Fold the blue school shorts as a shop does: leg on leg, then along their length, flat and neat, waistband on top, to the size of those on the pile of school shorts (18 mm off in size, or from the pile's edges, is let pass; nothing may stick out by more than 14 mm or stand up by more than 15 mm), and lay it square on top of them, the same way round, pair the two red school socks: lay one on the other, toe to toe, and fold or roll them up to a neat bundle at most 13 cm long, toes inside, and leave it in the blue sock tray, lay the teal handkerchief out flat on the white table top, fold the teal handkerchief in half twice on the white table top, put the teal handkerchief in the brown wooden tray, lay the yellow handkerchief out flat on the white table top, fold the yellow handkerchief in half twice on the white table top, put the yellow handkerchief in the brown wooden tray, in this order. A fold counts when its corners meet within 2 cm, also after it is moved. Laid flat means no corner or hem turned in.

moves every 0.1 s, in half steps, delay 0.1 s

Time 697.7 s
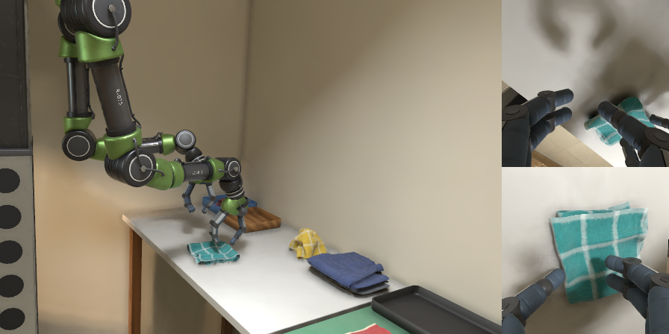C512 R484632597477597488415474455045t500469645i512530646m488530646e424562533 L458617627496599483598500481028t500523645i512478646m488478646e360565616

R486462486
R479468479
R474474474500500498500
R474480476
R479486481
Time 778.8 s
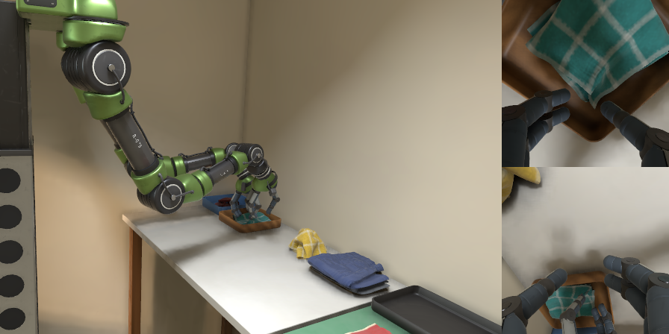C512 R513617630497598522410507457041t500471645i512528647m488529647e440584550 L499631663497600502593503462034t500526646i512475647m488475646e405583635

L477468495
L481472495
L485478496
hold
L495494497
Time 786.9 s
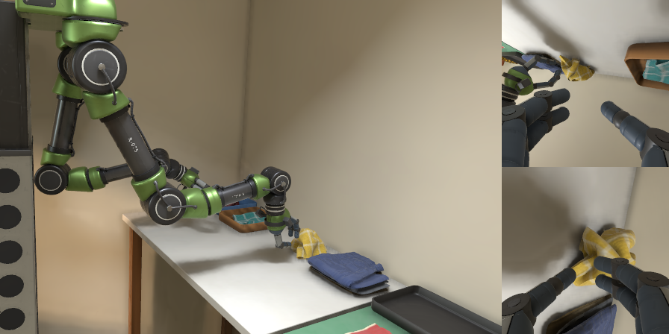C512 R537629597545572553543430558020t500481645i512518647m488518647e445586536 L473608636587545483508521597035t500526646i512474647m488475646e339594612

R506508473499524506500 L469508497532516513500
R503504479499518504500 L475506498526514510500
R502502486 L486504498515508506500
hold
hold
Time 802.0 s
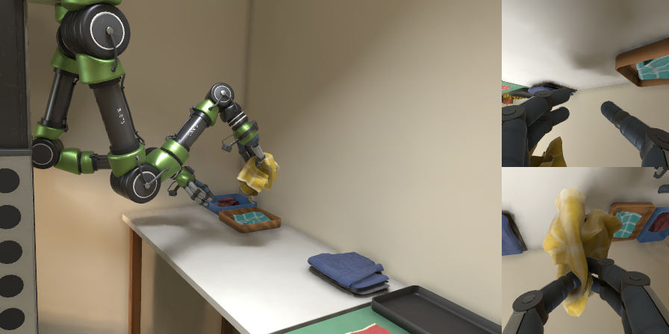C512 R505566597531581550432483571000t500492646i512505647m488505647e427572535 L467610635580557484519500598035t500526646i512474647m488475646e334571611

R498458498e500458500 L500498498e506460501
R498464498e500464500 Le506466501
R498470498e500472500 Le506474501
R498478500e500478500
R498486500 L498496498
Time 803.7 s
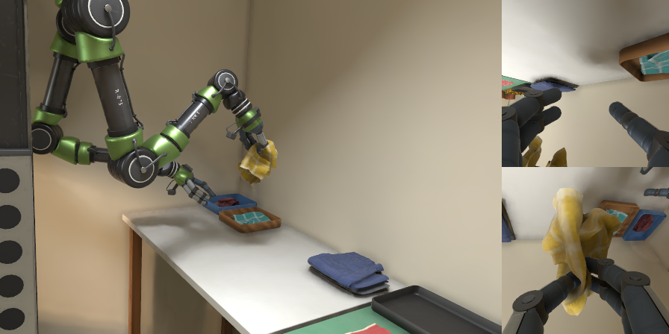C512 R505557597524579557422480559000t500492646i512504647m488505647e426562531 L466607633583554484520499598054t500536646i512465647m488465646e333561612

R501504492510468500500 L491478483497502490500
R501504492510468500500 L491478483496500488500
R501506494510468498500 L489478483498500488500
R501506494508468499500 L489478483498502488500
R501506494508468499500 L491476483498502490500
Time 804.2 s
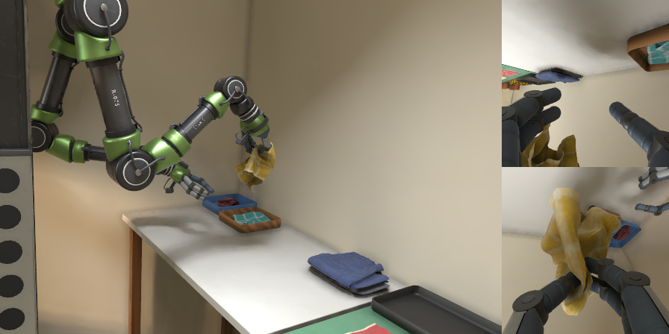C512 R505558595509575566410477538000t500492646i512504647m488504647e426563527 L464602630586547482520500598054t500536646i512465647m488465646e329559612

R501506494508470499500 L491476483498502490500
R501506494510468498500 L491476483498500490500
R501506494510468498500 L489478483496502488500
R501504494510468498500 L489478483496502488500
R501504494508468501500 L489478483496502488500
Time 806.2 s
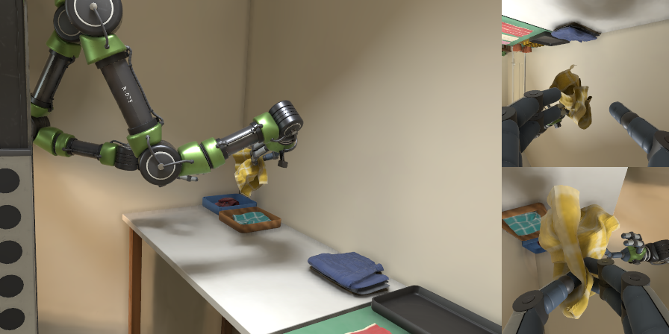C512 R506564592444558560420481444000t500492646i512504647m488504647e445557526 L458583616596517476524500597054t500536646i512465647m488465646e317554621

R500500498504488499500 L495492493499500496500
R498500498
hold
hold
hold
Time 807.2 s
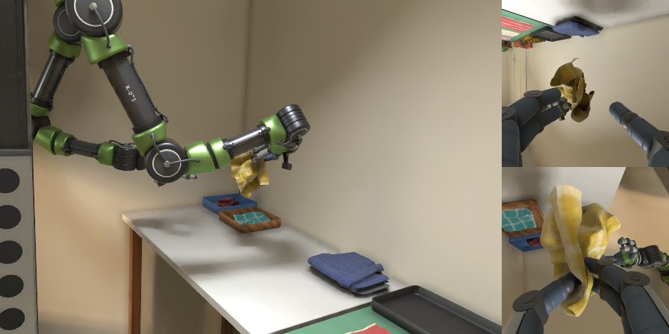C512 R506565591439556556425483436000t500492646i512504647m488504647e447556527 L457581615596515476524500597054t500536646i512465647m488465646e316554622

L504498497t500495500i500504500m500504500
L511498494i500505500m500505500
L521500491t500495500i500505500m500505500
L526502488t500495500i500505500m500505500
L530502487t500496499i500503500m500502500
L532502487t500489497i500508498m500507498
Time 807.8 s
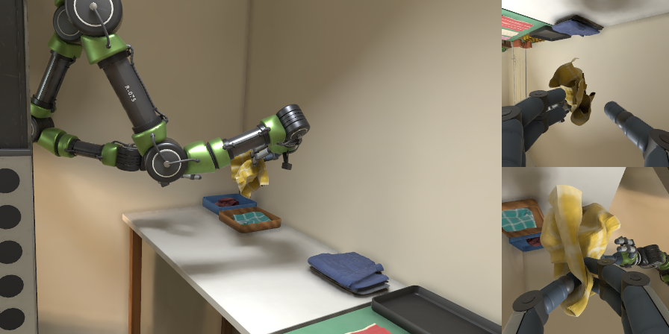C512 R506565591439556556425483436000t500492646i512504647m488504647e447556527 L461581613596514476524500597042t500529646i512471647m488471647e319555622

L532502487t500496499i500503499m500502499
L532502487t500502501i500500501m500501501
L532502487i500498501
L530502487m500499501
L527500490
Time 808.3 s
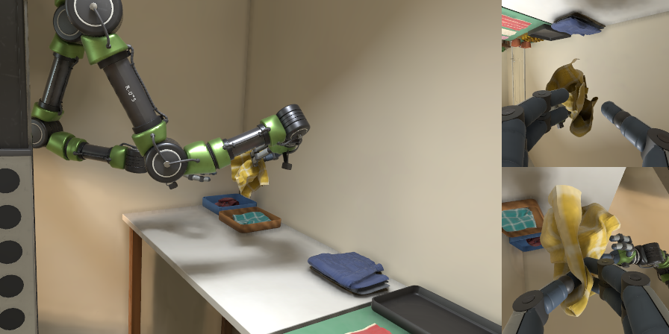C512 R506564591439556556425483436000t500492646i512504647m488504647e447556527 L469582611596514476524500597037t500527646i512473647m488473647e326558622

L519502491
L511500494
hold
hold
hold
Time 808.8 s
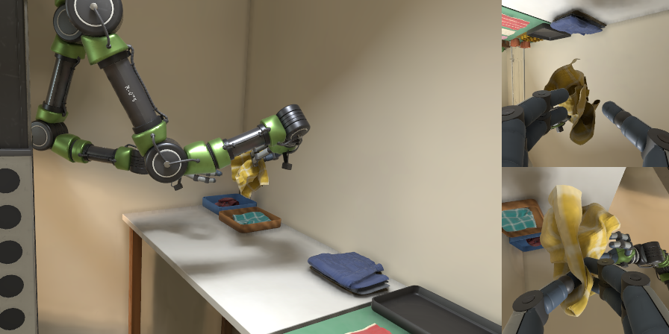C512 R506564591439556556425483436000t500492646i512504647m488504647e447556527 L472582609596515476524500597038t500528646i512473647m488473647e331560622

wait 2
L502500500497500496500t500497499i500502499m500502499
L508502497497500490500t500493498i500505499m500505499
L514502496495500483500t500498500i500502500m500502500
L519504493494500477500t500494499i500504499m500505499
L523504492494500475500t500502501i500499501m500500501
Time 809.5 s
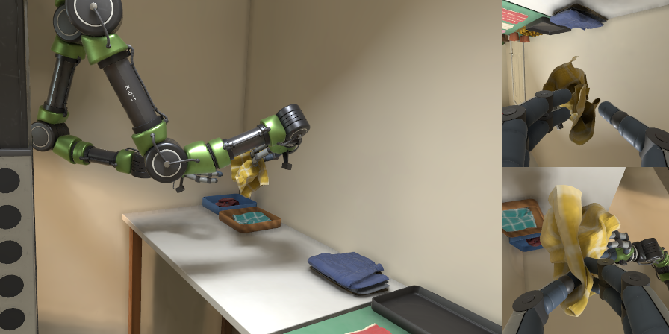C512 R506564591439556556425483436000t500492646i512504647m488504647e447556527 L474583609597508476524500597031t500524645i512476646m488476646e332561622

L523506490494500475500
L523504490494500475500
L523506490494500473500m500499500
L523504490494502473500
L523506490494502473500
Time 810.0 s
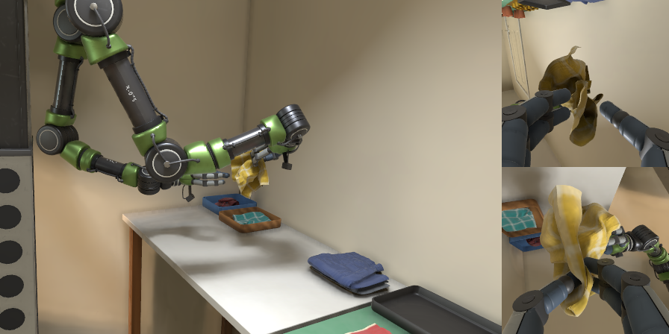C512 R506564591439556556425483436000t500492646i512504647m488504647e447556527 L480584607596488476524500597033t500525645i512475647m488476647e340563620

L523504492494500473500
L523504492492500475500
L519502493495500479500
L515502494495500483500
hold
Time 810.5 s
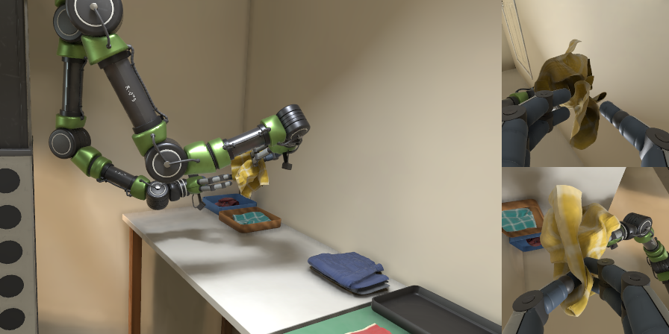C512 R506565591439556556425483436000t500492646i512504647m488504647e447556527 L485584606592469477524500597033t500525645i512475647m488475647e351565618

hold
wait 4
L498500500
hold
hold
hold
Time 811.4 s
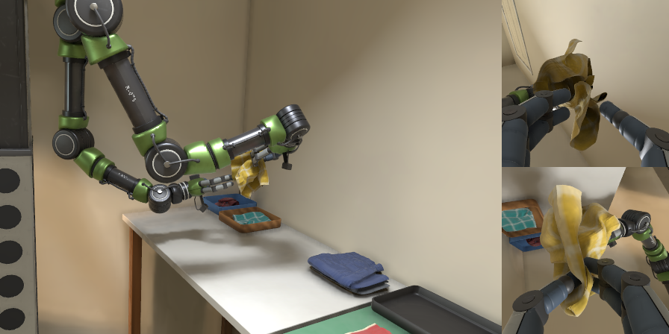C512 R506565591439556556425483436000t500492646i512504647m488504647e447556527 L485585605591466477524500597033t500525645i512475647m488475647e354565618

L500496500
L504494499
L508492497
L512490496
L514488496
L514488496
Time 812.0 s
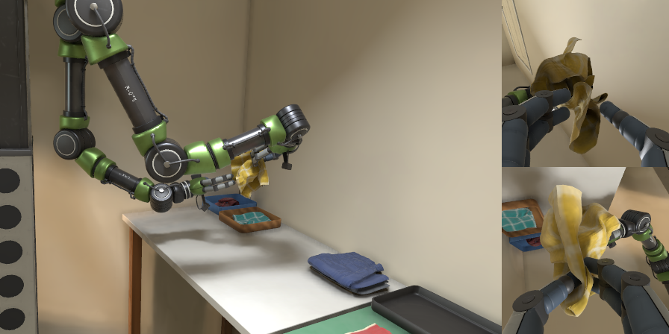C512 R506565591439556556425483436000t500492646i512504647m488504647e447556527 L487583605591466477524500597033t500525645i512475647m488475647e355565617

L510490497
L506492497
hold
L500498500
hold
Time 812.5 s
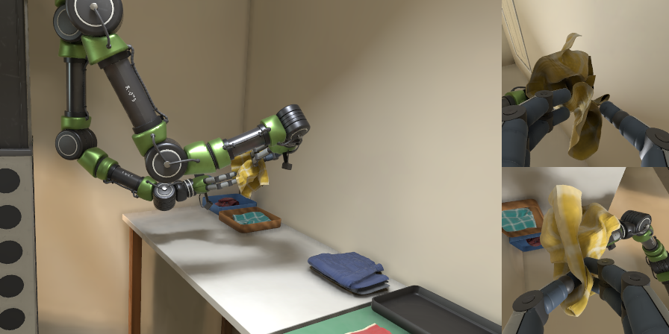C512 R506564591439556556425483436000t500492646i512504647m488504647e447556527 L489582604591466477524500597033t500525645i512475647m488475647e357565617

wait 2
Lt500496500i500505500m500505500
Lt500495500i500506500
Lt500495500i500506500m500506500
Lt500495500i500506500m500506500
Lt500495500i500506500m500506500
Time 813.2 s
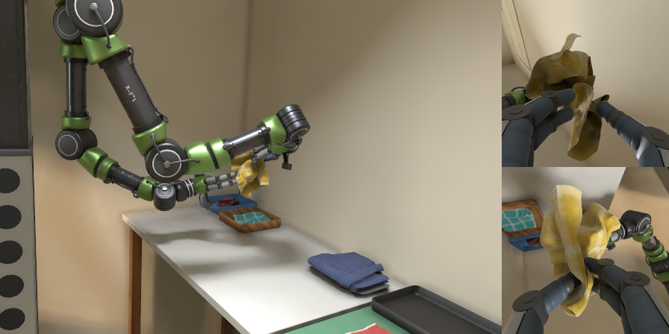C512 R506565591439556556425483436000t500492646i512504647m488504647e447556527 L489582605591466477524500597022t500520645i512481647m488481647e357565617

Lt500495500i500506500m500506500
Lt500495500i500506500m500506500
Lt500495500i500506500m500506500
Lt500495500i500506500m500506500
Lt500495500i500506500m500506500
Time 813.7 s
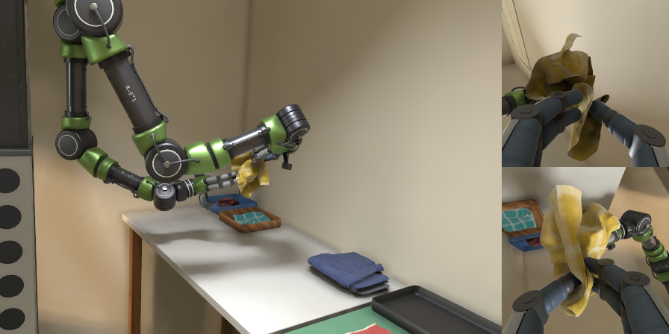C512 R506565591439556556425483436000t500492646i512504647m488504647e447556527 L489582605591466477524500597006t500512646i512490647m488490647e357565617

Lt500495500i500506500m500506500
Lt500495500i500506499m500506499
Lt500495500i500506499m500506499
Lt500494499
Lt500493497i500506497m500506497
Lt500483491i500514493m500515493
Lt500475485i500521489m500522489
Lt500473483i500522488m500524487
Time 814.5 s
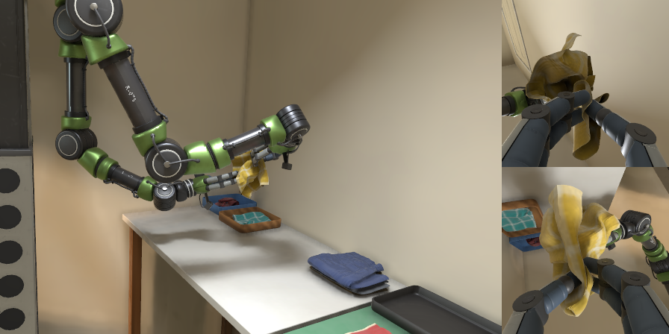C512 R506565591439556556425483436000t500492646i512504647m488504647e447556527 L489582605591466477524500597000t500507646i512497647m488495648e357565617

hold
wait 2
Rt500518490i500487493m500488494
Rt500495498i500509499m500509499
Rt500476500i500527500m500528500
Rt500469500i500526500
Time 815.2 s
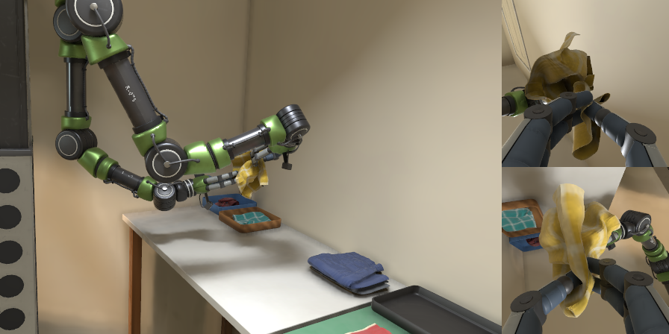C512 R506565591439556556425483436001t500490645i512508646m488508646e447556527 L489582605591466477524500597000t500506645i512499646m488496647e357565617

Rt500474500i500525500m500526500
Rt500488500m500514500
Rt500496500
hold
hold
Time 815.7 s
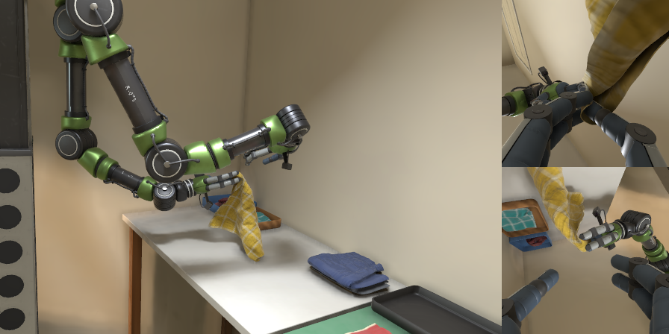C512 R506564591439556556425483436060t500461646i512537647m488538647e447556527 L489582605591466477524500597000t500506645i512499646m488496647e357565617

hold
hold
hold
R502496498 L496492501
R505492493 L495486505
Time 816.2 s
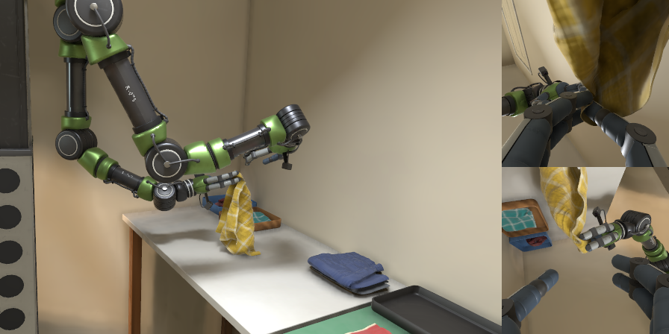C512 R506564591439556556425483436060t500461646i512538647m488538647e447556527 L489582605591466477524500597000t500506645i512499646m488496647e357565617

R508488489500502500500 L493480507501500506500
R510484486500506498500 L493480509504502514500
R514482484500510498500 L493478509505502519500
R515480480499514496500 L494478511508502523500
R519480477499514496500 L492478513508502527500i500519489
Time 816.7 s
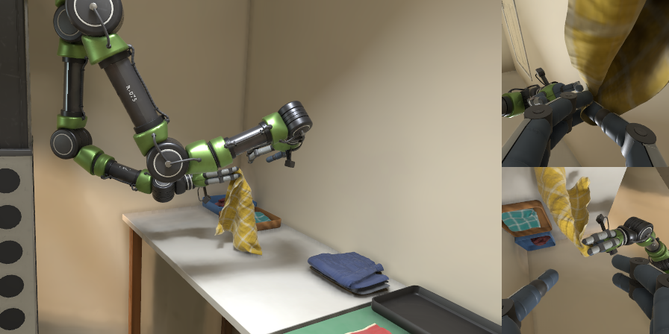C512 R509562589442557558423483439060t500461646i512538647m488538647e448556526 L489578606594474476525500597000t500506645i512499646m488496647e352565618

R522478474499514496500 L492476515508502527500
R522478474499514496500 L492474515506502527500
R521476477500516498500 L494472517506502527500
R517480479499516496500 L496472517508502529500
R513484482500516498500 L496470517508502529500
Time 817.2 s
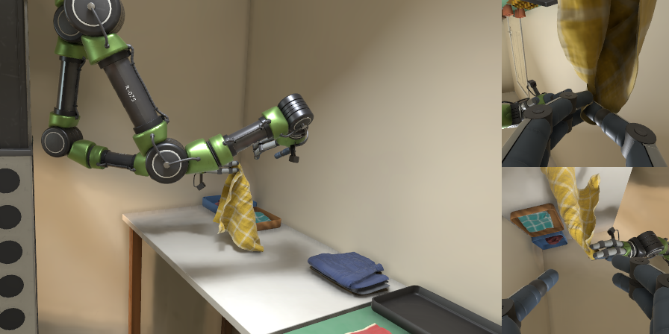C512 R514558584450558564416485448060t500461646i512538647m488538647e449556524 L488574610596495474526500596000t500505645i512500646m488496647e345564618

R506490487499516496500 L496470515508502527500
R499496492499518496500 L496470515508504527500
R489502494499522494500 L498470514508504527500
R483508493499524492500 L498470514510504527500
R476514489499524492500 L500468514510504529500
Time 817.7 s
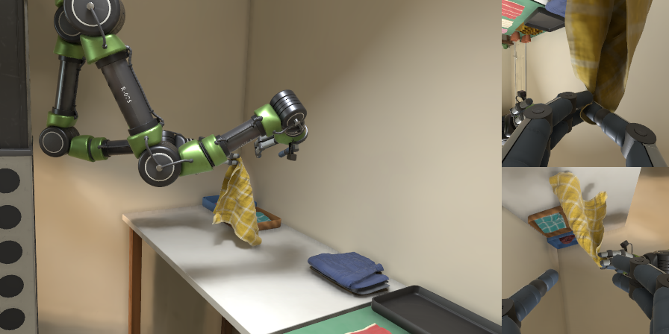C512 R515557581461560570409488460060t500461646i512538647m488538647e445557522 L488568613595517472528500596000t500505645i512500646m488496647e343564617

R470518488499524492500 L500468514510506529500
R466522487499524492500 L500464514508506529500
R463524485499526492500 L500464516508506527500
R463528485499526492500 L502464516510504527500
R461530486499526492500 L502464516510504527500
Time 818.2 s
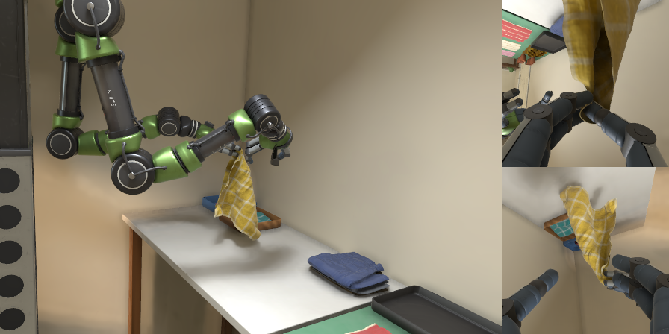C512 R510561579479563575403493478060t500461646i512538647m488538647e430563520 L488561616588537470532500595000t500505645i512500646m488496647e349564616

R462530488499524492500 L504464514510504529500
R464528487499524494500 L504462514510504529500
R466528491499524494500 L504464514510504529500
R469528493501524494500 L504466514508504527500
R467530497505524493500 L504466514510506527500
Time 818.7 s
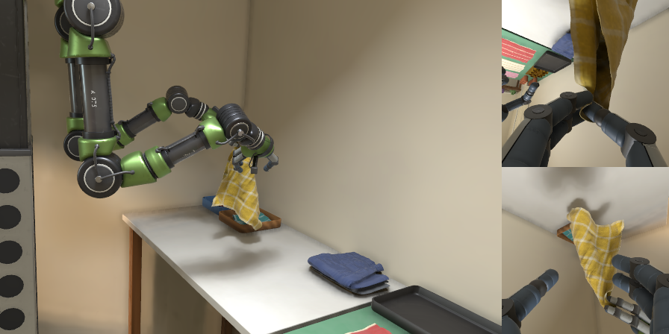C512 R503568576496564577400498497060t500461646i512538647m488538647e411565517 L489554620577557472535499594000t500505645i512500646m488496647e363565616

R466532501509524495500 L506464513510506527500
R462534506512524496500 L506462513510506525500
R463534510514522498500 L506464511510506523500
R462532514514522498500 L506468511510506523500
R462532518514520498500 L505470509510504523500
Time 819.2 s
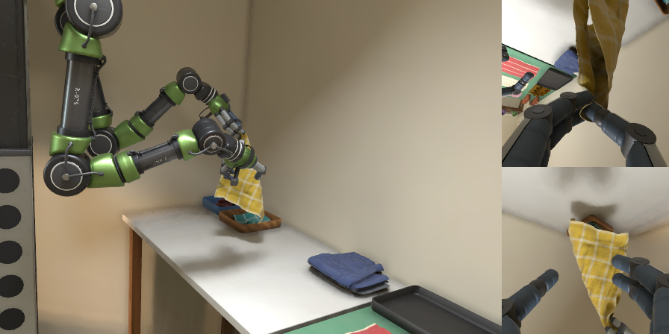C512 R496575577512558580401501514060t500461646i512538647m488538647e393564512 L490547622564572473539500592000t500505645i512500646m488496647e380563617

R463530520512520498500 L505472509509504521500
R465530522512518498500 L505474507509504519500
R465530523512518498500 L503476508509504519500
R465528525512518496500 L503476508509504519500m500523487
R469524525510514497500 L503480506507504517500
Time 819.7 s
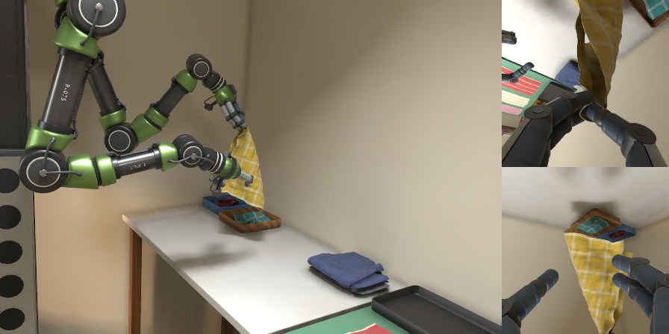C512 R489581582524551583404500528060t500461646i512538647m488538647e382561504 L492542624552582476542500591000t500505645i512499646m488496647e395559618

R475518522508512499500 L503482504506504513500
R484512515
R491504507 L500494500
hold
L498498500
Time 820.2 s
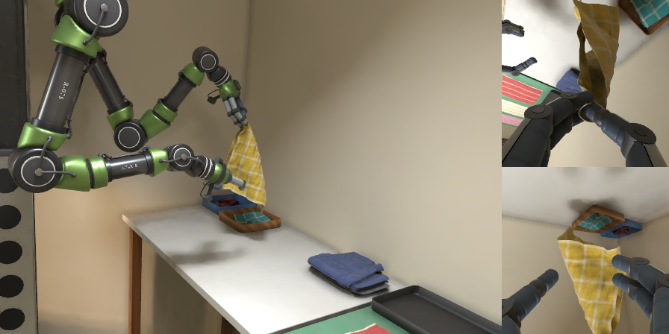C512 R486585585530547583406499535060t500461646i512538647m488538647e380559498 L492540625545587478544500590000t500505645i512500646m488496647e402556618

L498498500500500500500
hold
hold
hold
hold
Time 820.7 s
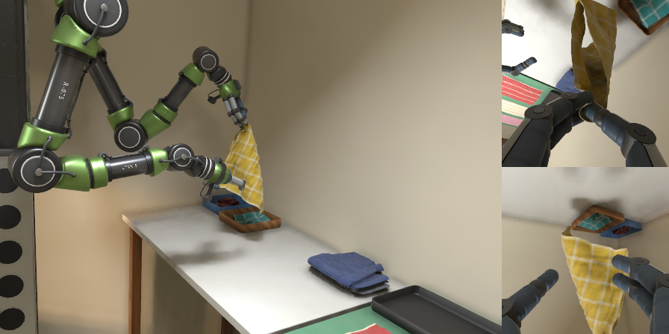C512 R485585585530547583406499535060t500461646i512538647m488538647e380559497 L493540625545587478544500590000t500505645i512500646m488496647e403556618

hold
L496498501
hold
hold
hold
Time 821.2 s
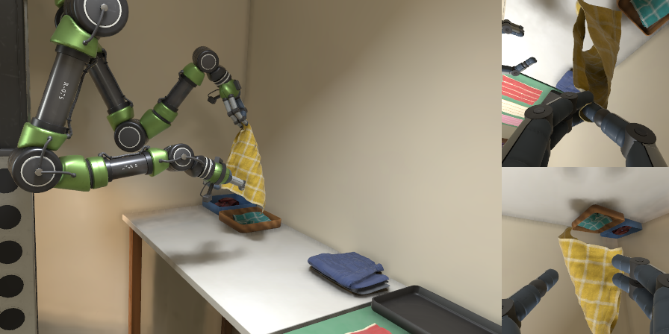C512 R485584585530547583406499535060t500461646i512538647m488538647e380559498 L492540625545587478544500590000t500504645i512500646m488496647e403556618

hold
hold
hold
hold
hold
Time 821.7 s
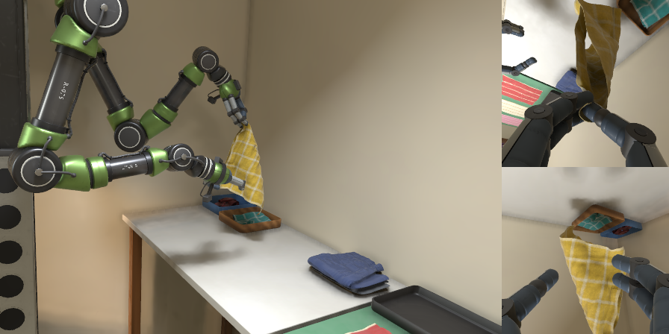C512 R485584585530547583406499535060t500461646i512538647m488538647e380559498 L492540625545587478544500590000t500504645i512500646m488496647e403556618

hold
hold
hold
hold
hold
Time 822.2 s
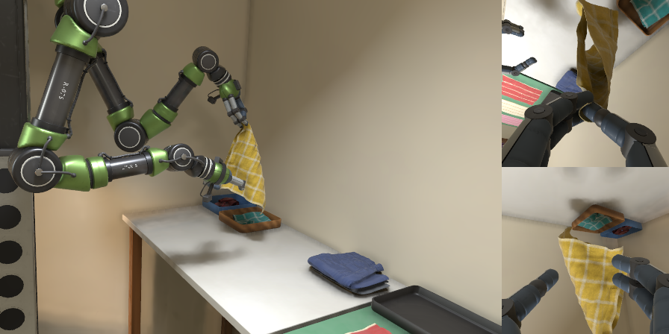C512 R485584585530547583406499535060t500461646i512538647m488538647e380559498 L492540625545587478544500590000t500504645i512500646m488496647e403556618

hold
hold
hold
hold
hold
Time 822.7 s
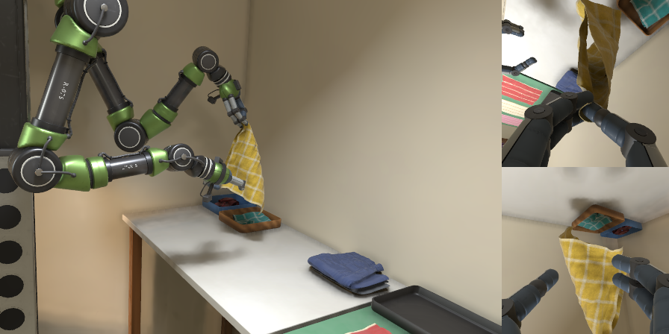C512 R485584585530547583406499535060t500461646i512538647m488538647e380559498 L492540625545587478544500590000t500504645i512500646m488496647e403556618

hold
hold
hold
R496500499502502498500 L498500500496498499500
R493504497 L498502500491494497500
R491508493504504497500 L496504501485490494500
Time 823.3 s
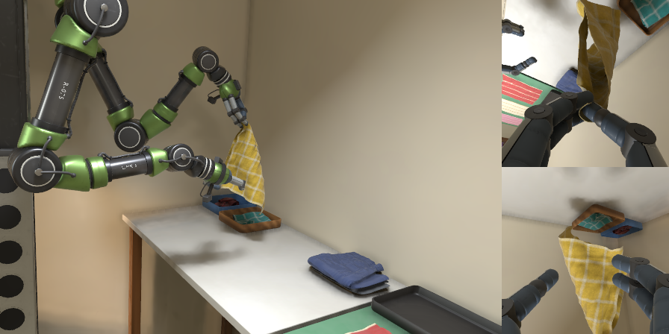C512 R485585585531547583406500535060t500461646i512538647m488538647e380559497 L493540625545586477544501590000t500504645i512500646m488496647e403556618

R489510494506504497500 L496504501479488493500
R487510492506506497500 L496504501474486492500
R487508492506506497500 L496504501474486492500t500476485
R487510492506506497500 L496504501474484492500
R487510492506506497500 L498504498474484492500
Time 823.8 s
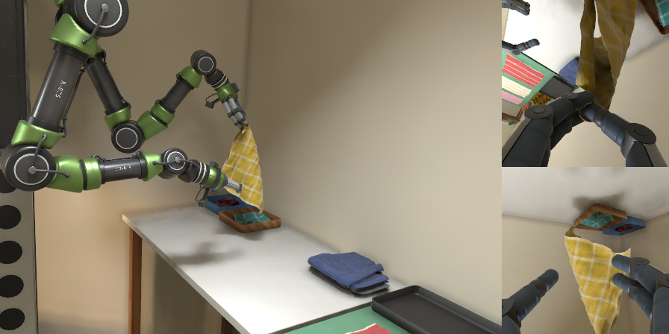C512 R483587584535543583408500538060t500461646i512538647m488538647e378558495 L492541625552580469535513593000t500504644i512500646m488496647e400557620

R487512492505506495500 L498504498475484494500
R487510492505506495500 L498504500475484494500
R487512492506506497500 L496506501475484494500m500522488
R489510492508506497500 L496506501475484494500
R489510494508506497500 L496506499475484494500
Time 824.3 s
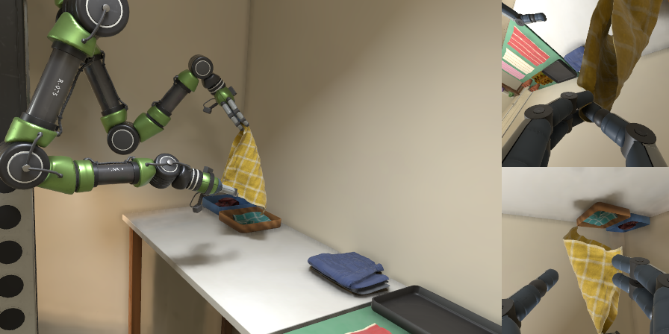C512 R481589582540539583410501543060t500461646i512538647m488538647e375556491 L493542625560570461525530592000t500504644i512500646m488496647e396559621

R487510494506506497500 L498504500475482494500
R487510492506506497500 L498504498475482496500
R487510492506506497500 L498504498475482496500
R487510492506506497500 L498504498475484496500
R487510492506506497500 L498506500475482496500
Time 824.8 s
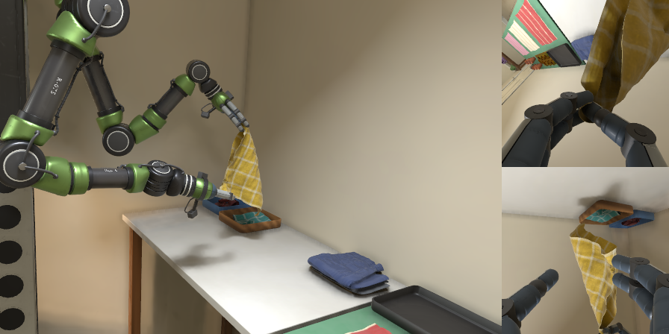C512 R479591580544534583412501547060t500461646i512538647m488538647e375555488 L493543624567560457515546588000t500504644i512500646m488497647e391560621

R487510492505506495500 L496506501475482498500
R489510492505506495500 L496506499475482498500
R489512492506506497500 L498504498475482498500
R487510492508504497500 L498506498475482498500
R487510492508504497500 L498504498473482498500
